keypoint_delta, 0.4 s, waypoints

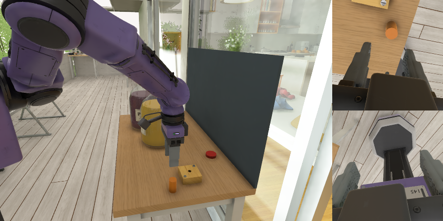R -252 39 111, 0 100 0, -60 0 -80, 94. L 18 345 514, 0 100 0, 21 1 -98, 50. Base. Camera 474, 0 34 94, 100 0 0

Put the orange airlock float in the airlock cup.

R500500500 L505578495500500499500500499 B500500500
